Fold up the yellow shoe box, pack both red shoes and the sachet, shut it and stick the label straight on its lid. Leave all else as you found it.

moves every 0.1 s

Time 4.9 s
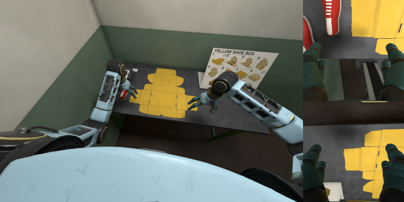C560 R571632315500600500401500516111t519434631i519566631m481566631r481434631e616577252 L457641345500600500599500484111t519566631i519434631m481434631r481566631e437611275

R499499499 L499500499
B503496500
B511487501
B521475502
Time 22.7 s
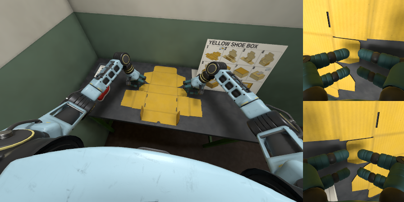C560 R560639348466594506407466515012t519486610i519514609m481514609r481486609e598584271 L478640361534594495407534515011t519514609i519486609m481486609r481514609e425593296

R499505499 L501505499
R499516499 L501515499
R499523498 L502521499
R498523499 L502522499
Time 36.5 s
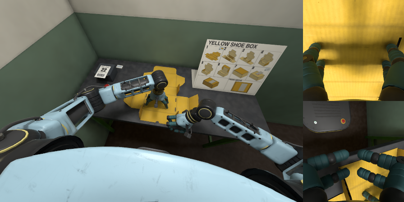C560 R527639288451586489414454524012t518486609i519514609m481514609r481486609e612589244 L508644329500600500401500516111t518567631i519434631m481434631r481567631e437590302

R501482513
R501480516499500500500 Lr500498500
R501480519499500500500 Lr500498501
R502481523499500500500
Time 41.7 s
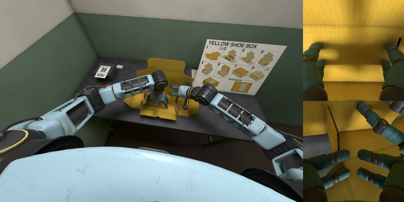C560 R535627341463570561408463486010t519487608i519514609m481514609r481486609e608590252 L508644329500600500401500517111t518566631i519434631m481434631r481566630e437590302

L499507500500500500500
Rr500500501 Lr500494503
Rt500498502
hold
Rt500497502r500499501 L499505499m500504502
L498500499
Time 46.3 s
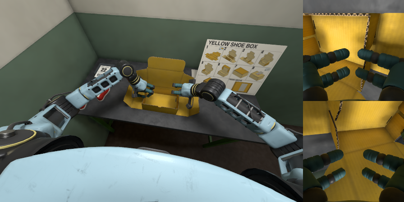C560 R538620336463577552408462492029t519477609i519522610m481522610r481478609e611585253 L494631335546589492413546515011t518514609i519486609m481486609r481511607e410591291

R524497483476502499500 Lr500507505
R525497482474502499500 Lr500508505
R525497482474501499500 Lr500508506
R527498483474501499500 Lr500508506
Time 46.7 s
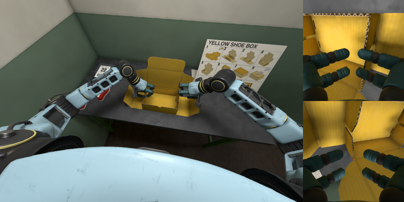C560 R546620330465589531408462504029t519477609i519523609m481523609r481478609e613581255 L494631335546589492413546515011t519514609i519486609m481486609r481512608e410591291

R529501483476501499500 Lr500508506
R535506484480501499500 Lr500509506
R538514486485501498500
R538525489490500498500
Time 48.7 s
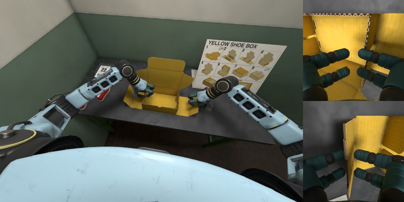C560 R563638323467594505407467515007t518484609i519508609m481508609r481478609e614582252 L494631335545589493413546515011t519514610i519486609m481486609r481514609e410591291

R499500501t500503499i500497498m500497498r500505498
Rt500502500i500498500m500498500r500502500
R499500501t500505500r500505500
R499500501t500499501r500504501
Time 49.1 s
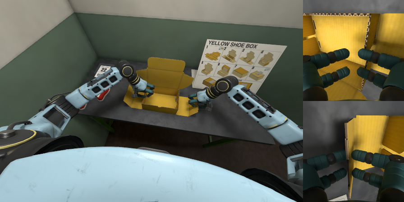C560 R563638323467594505407467515002t518487609i519505609m481505609r481481609e614582252 L494631335545589493413546515011t519514609i519486609m481486609r481514609e410591291

Rr500505500
Rr500505500 Lt500504503
Rr500505500
Rr500505500
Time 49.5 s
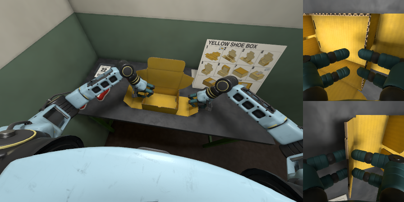C560 R563638323467594505407467515003t518485610i519504609m481504609r481486609e614582252 L494631335545589493413546515011t518514609i519486609m481486609r481514609e410591291

R498496501500500497500t500502499i500498499m500498499r500502499
R495490501499500495500t500505497i500494496m500494496r500505496
R492484501499500491500t500507495i500490492m500490492r500508493
R490479502498500489500t500506495i500490492m500490492r500510492e495493518
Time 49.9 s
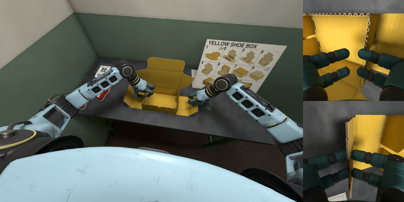C560 R562636323472596505405471515000t518488608i519503608m481502608r481488608e613581254 L494631335545589493413546515011t518514609i519486609m481486609r481514609e410591291

R486476502498500487500m500492493r500509493
R483473503497500485500t500505497i500492494
R478473504497500484500
R475475504497500484500 Lr500512508
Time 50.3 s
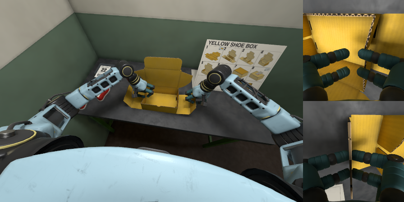C560 R557628324487599502402487516000t518488607i519502608m481502608r481488608e610580262 L494631335545589493412546515011t518514609i519486609m481486609r481514609e410591291

R472478505497500484500i500492493
R469481505497500484500e470492539
R467484506498500487500e471488537 L500508499
R467488506499500491500e475484532 Lt500504504
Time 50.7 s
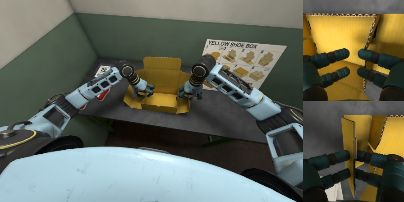C560 R550622325503600499401503517000t518488607i519502609m481502608r481488607e601577274 L494631335545589493412546515011t518514609i519486609m481486609r481514609e410591291

R468492505e479484526
R472495505t500503498i500492493r500507496e483488519
R481498503t500501499i500497497m500497497r500503498 Lr500511507
Rt500499500i500501500m500501500r500499500
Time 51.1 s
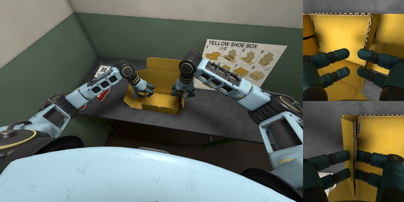C560 R540619327509600499402509517000t518488607i519503609m481502609r481488607e595573281 L494631335545589493412546515011t518514609i519486609m481486609r481514609e410591291

R497500500t500497500i500503500m500503500r500497500
R500500500t500495500i500505500m500505500r500495500
R508499499500499503500t500487503i500519499m500519499r500487502
R516499497501500507500t500480509i500524503m500524503r500478509
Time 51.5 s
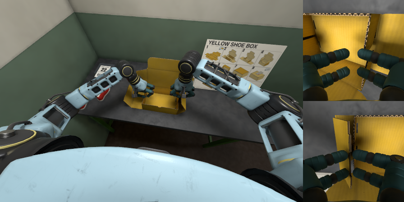C560 R540619327508600499402508516010t518482608i519509609m481509609r481482608e595573281 L494631335546589493413546515011t519513609i519486609m481486609r481514609e410591291

R528500495502500513500t500487507i500520503m500520503r500478509
R536501494503500518500t500496502i500511503m500511503r500487507
R539500494503500521500i500504501r500495502 Lt500505503
R538497494504500523500r500504496
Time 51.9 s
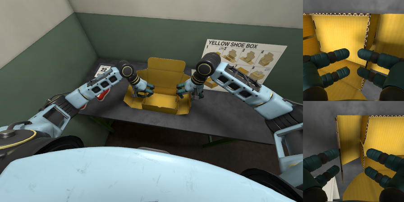C560 R549619325490600502402490516040t519471613i519528612m481528612r481466617e607574270 L494631335546589493413546515011t519514609i519486609m481486609r481514609e410591291

R535494494504500523500r500506495
R534493495504500523500r500505496
R533499495504500523500
R532508495504500523500
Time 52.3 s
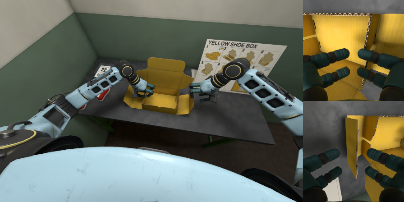C560 R560617324465593506408464515040t519472613i519528612m481528613r481472613e617572255 L494631335546589493413546515011t518514609i519486609m481486609r481514609e410591291

R522519497504500523500
R507527500504500522500
R486528503503501519500
R469524506503501514500
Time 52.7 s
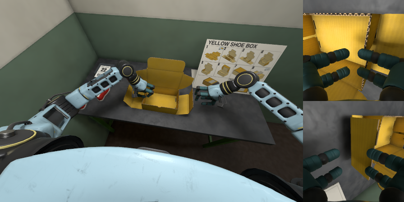C560 R564623323445583509418444513040t519472613i519528612m481528613r481472612e620574247 L494631335545589493413546515011t518514609i519486609m481486609r481514609e410591291

R457517507502501509500e489516511 Lr500511506
R452511508501500504500
R451508507
R452506507
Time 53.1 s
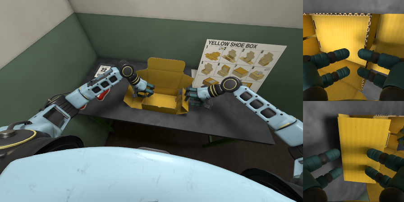C560 R549629326437577510424436513040t519472613i519528612m481528612r481472612e616579251 L494631335545589493412546515011t518514609i519486609m481486609r481514609e410591291

R459505507
R467504505
R476505504499500494500 Lr500510507
R483507502498500486500
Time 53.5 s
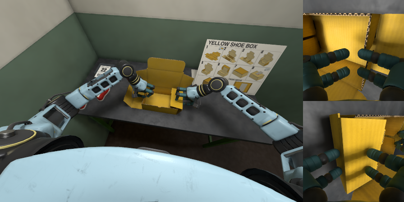C560 R538631327438577510424437513040t519472613i519528612m481528613r481472612e611583257 L494631335545589493412546515011t518514609i519486609m481486609r481514609e410591291

R489510502497500480500
R493513501496500477500
R496514501496500476500
R497515501496500475500
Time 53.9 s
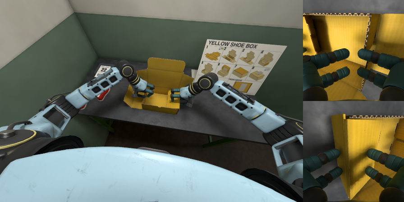C560 R536634328454589507413453514040t519472613i519528612m481528613r481472612e606582264 L494631335545589493412546515011t518514609i519486609m481486609r481514609e410591291

R498515501496500475500 Lr500510507
R499516500496501475500
R500518500496501475500i500501501
R500519500496500475500t500502498i500500501
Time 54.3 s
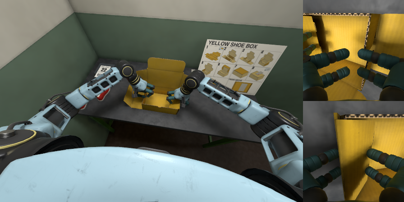C560 R536639328480598503403480516040t519472613i519528612m481528613r481472612e599582273 L494631335545589493412546515011t518514609i519486609m481486609r481514609e410591291

R506518499497500481500t500503497i500500501 Lr500509507
R512516498t500505497i500499500
R513514498500500495500t500510498i500500499
R509513499t500501500i500497499m500496499r500504499
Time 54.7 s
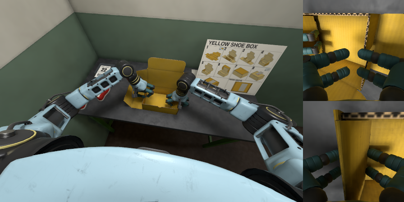C560 R539645327499600500401499516035t518477610i519528612m481528613r481472612e595582276 L494631335546589493413546515011t518514609i519486609m481486609r481514609e411591291

R505511499t500499500i500494498m500494498r500506498
R502510500t500498500m500493498r500506498
R502508500i500494498m500494498r500505498
Rt500505497i500493495m500493495r500506495 Lr500510507
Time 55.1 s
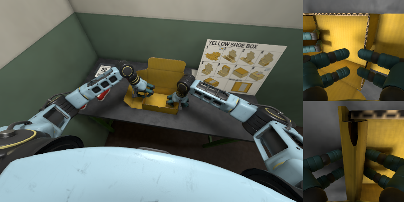C560 R540647327500600500401500516030t518477610i519524611m481524611r481478610e595583275 L494631336546589493413546515011t518514609i519486609m481486609r481514609e411591291

Rt500505497i500493495m500493495r500506495
R502506499t500507497i500491495m500491494r500507495
Rt500505498i500491495r500506497
Rt500505498i500491495m500491495r500505498
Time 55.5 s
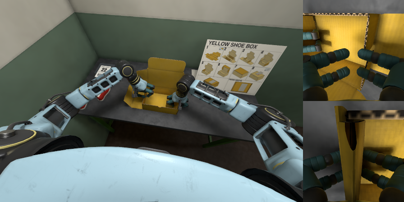C560 R540648328500600500401500516019t518484607i519519608m481519608r481485605e595583276 L494631336546589493413546515011t518514609i519486609m481486609r481514609e411591292

Rt500505499i500491496m500491496r500505499
Rt500505499i500491496m500492496r500505499
Rt500505499i500491496m500491496r500505499
R503507499t500504498i500491495r500506497 Lr500511506
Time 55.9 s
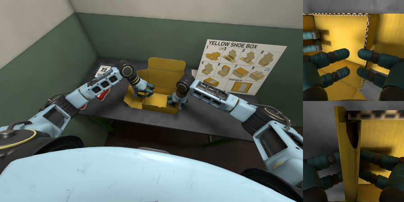C560 R540648327501600500401501516010t518488606i519515607m481515607r481488605e595583276 L494631336546589493413546515011t518514609i519486609m481486609r481514609e411591292

R502509500
R502512499i500493496r500505498
R502514499t500503499
R502516499r500504498
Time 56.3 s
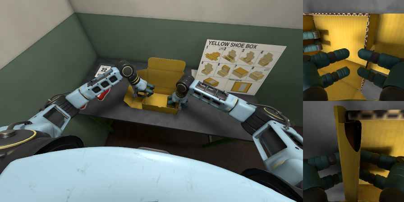C560 R540648328501600501401501517006t518489606i519512606m481512606r481489605e595583276 L494631336546589493413546515011t518514609i519486609m481486609r481514609e411591292

R502517499
Ri500497497m500497498 Lr500509506
hold
hold
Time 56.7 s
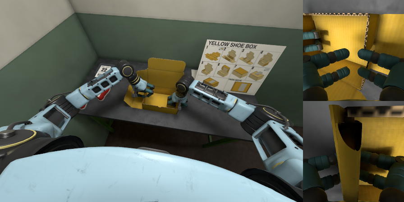C560 R540648328502600500401502517005t518489605i519511606m481510605r481489604e594584277 L494631336546589493413546515011t518514609i519486609m481486609r481515609e411591292

Lr500508506
hold
Lr500507506
hold
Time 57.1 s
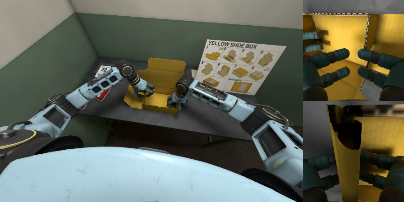C560 R540649328502600500401502517005t518489605i519511606m481510605r481489603e594584277 L494631336546589493413546515011t518514609i519486609m481486609r481515610e411591292

hold
Lr500507505
Rt500503498i500495495m500495496r500505498 Lr500507505
R500512500t500505497i500492493m500492494r500508496 Lt500505504
R500511500t500506496m500492493r500509495
R500510500i500492493m500492493 L504506499r500506505
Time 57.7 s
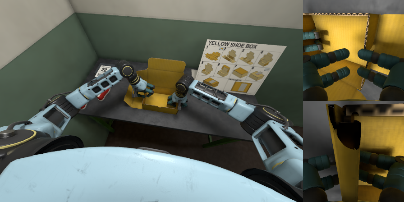C560 R540648328502600500401502517004t518490605i519510605m481510605r481489603e594584277 L494631336546589493413546515011t518514609i519486609m481486609r481514610e411591292

L506504498
L506500498
L505495499r500506504
L503488500
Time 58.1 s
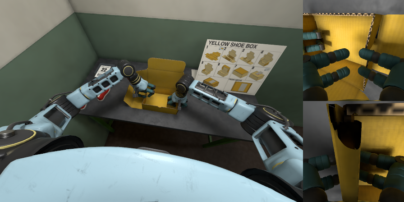C560 R540648328502600500401502517004t519490605i519510605m481510605r481490603e594583276 L495630335546589492413546515013t518516611i519486609m481486609r481517612e411591292

L500483502t501509501i500493500m500493500r500511501
L494484504500500500500t501511499i500491500m500491500r500512499
L485487504500500502500t500505497r500504496
L471489505501500505500t500499497r500498496
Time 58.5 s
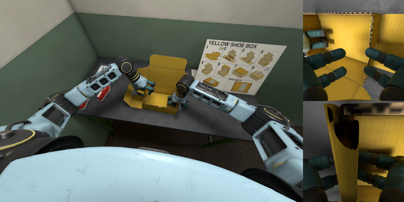C560 R540648328501600501401501517004t519490605i519510605m481510605r481490603e595584276 L494625336545589492413546515030t519526611i519479609m481479609r481527612e410589293

L458488506501500508500
L449489507501500509500
L445491508501500509500
L444501509501500508500
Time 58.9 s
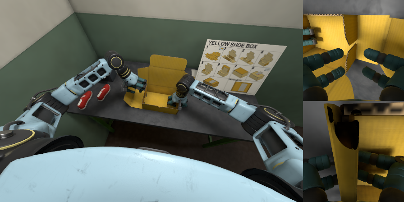C560 R540648328501600501401501517004t519490605i519510605m481510605r481490603e595584276 L479621338538592494409538515029t519523609i519477609m481477609r481523610e402584291

L448512509501500506500
L459524507500500504500
L471533505
L486536503
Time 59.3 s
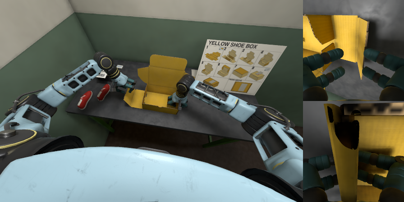C560 R540648328501600501401501517004t519490605i519510605m481510605r481490603e595584276 L465626340533594494407534516029t519523609i519477609m481477609r481523610e396582286

L497533501
L504526499
L505518500t500495500i500505500m500505500r500495500
L505511500
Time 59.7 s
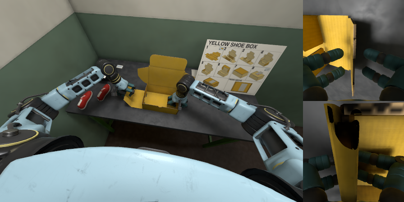C560 R540648328501600501401501517004t519490605i519510605m481510605r481490603e595584276 L464636340533594494407533516027t519522609i519478609m481478609r481522610e397584285

L504506500t500495500i500505500m500505500r500495500
L504503500t500495500i500505500m500505500r500495500
L503502500t500495500i500505500m500505500r500495500
Lt500495500i500505500m500505500r500495500
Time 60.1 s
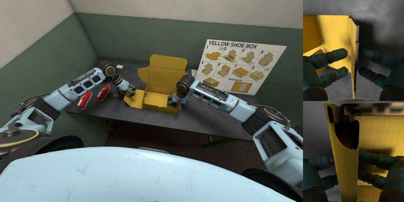C560 R540648328501600501401501517004t519490605i519510605m481510605r481490603e595584276 L465638340533594494407533515014t519515609i519484609m481484609r481516609e398585285

Lt500495500i500505500m500505500r500495500
Lt500495500i500505500m500505500r500495500
Lt500495500i500505500m500505500r500495500
Lt500495500i500505500m500505500r500495500
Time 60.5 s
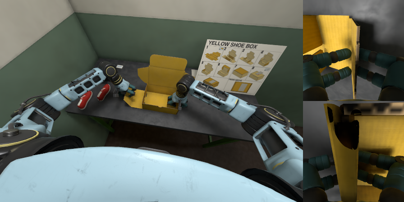C560 R540648328501600501401501517004t519490605i519510605m481510605r481490603e595584276 L465638340533594494407533516003t519509609i519490609m481490609r481511609e398585285

Lt500495500i500505500m500505500r500495500
Lt500499500i500501500m500501500
Lt500496496i500506495m500507495r500494495
L502501501t500492492i500512488m500512488r500489489
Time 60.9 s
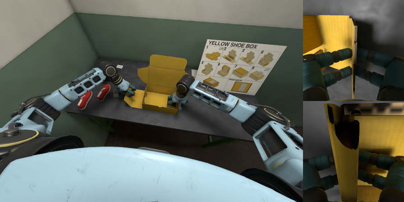C560 R540648328501600501401501517004t519490605i519510605m481510605r481490603e595584276 L465638340533594494407533516000t519507610i519492610m481492610r481507610e398585285

Lt500490490i500516485m500516485r500485485
L502501502r500487488
Lt500491493i500514489m500514488
hold
hold
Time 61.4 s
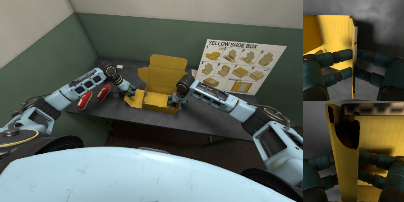C560 R540648328501600501401501517004t519490605i519510605m481510605r481490603e595584276 L465638340533594495407533516000t519506608i519493608m481493608r481506608e398585285

L503495500500500503500t500492494i500513490m500513489r500488490
L505490500501500506500t500493494i500512491m500512490r500489491
L508483499502500509500t500493495i500511492m500511491r500490492
L510479499502500512500i500510492m500510492r500491493
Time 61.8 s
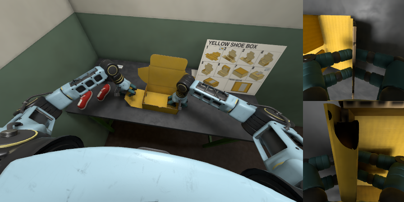C560 R540648328501600501401500517004t519490605i519510605m481510605r481490603e595584275 L466636340528596495405528516000t519506608i519493608m481493608r481506608e399585287

L514475498502500514500t500494496
L518474498502500515500i500510492m500510492r500492493
L522474497502500516500
L526475497503500516500i500509492r500492494
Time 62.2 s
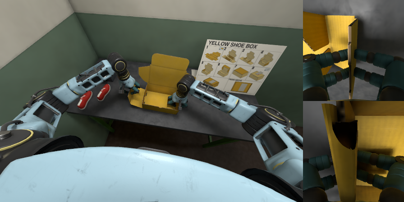C560 R540648328500600501401500517004t519490605i519510605m481510605r481490603e595584275 L471628339512599498402512517000t519506608i519493608m481493608r481506608e405584293

L529478496503500516500e535490529
L531481496503500516500e536485530
L532485495502500512500e533482527
L532489495501500508500e529482523
